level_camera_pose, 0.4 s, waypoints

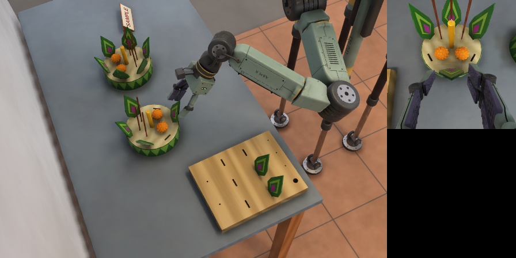R -116 1064 767, -55 81 -20, -33 0 94, 61. Base. Camera 1913, -6 84 54, 100 7 0
R471766442445581480467500594061 B500500500

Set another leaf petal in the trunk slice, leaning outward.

R503747435444580479464499593061
